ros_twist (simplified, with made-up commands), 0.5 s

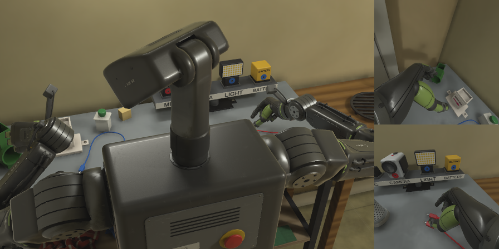R 536 -370 47, 27 55 -79, 91 -42 3, 21, tips 15 22 124, 15 72 126, 6 43 74, -10 40 66, -21 39 60. L 481 288 194, 74 -20 -64, -26 -97 -1, 82, tips 15 2 124, 21 -95 126, 4 -95 126, -12 -96 122, -28 -96 106. Base. Camera -517 158 926, 76 -22 -61, -28 -96 0

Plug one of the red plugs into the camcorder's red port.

right_twist: {linear: {x: 0.009, y: 0.000, z: -0.059}, angular: {x: -0.01, y: -0.02, z: 0.00}}
right_gripper: {position: 0.003}
right_thumb: {thumb_x: 0.001, thumb_y: 0.017, thumb_z: -0.002}
right_index: {index_x: 0.002, index_y: -0.018, index_z: -0.002}
right_middle: {middle_x: 0.000, middle_y: 0.000, middle_z: 0.000}
right_ring: {ring_x: 0.000, ring_y: 0.000, ring_z: 0.000}
right_little: {little_x: 0.000, little_y: 0.000, little_z: 0.000}
left_twist: {linear: {x: 0.000, y: 0.000, z: 0.000}, angular: {x: 0.00, y: 0.00, z: 0.00}}
left_gripper: {position: 0.082}
left_thumb: {thumb_x: 0.000, thumb_y: 0.000, thumb_z: 0.000}
left_index: {index_x: 0.000, index_y: 0.000, index_z: 0.000}
left_middle: {middle_x: 0.000, middle_y: 0.000, middle_z: 0.000}
left_ring: {ring_x: 0.000, ring_y: 0.000, ring_z: 0.000}
left_little: {little_x: 0.000, little_y: 0.000, little_z: 0.000}
cmd_vel: {linear: {x: 0.000, y: 0.000}, angular: {z: 0.000}}
